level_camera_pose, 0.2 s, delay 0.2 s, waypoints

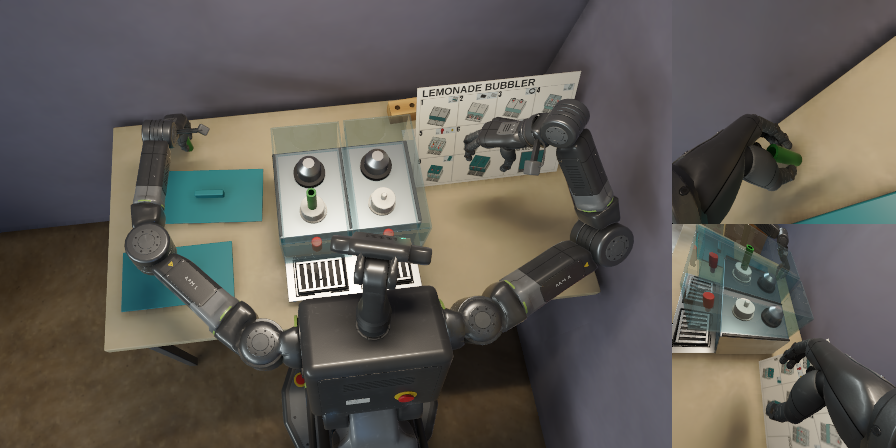R 348 1040 562, 6 100 -3, -88 7 48, 62, tips 15 8 125, 24 85 126, 7 85 125, -10 40 66, -22 39 59. L -421 1303 761, 0 100 -5, 12 -5 -99, 24, tips 15 -28 125, 24 -66 126, 6 -67 125, -10 -40 66, -22 -39 59. Base. Camera 1343, 1 93 36, 100 -1 0
R587760390506600497412507548062t500500500i500500500m500500500r500500500l500500500 L395826440500600495512495401024t500500500i500500500m500500500r500500500l500500500 B500500500

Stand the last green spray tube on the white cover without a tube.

Rt500501500r500500499 L395826440500600495512495401015t500495500i500507500m500505500l500500499 B499500500
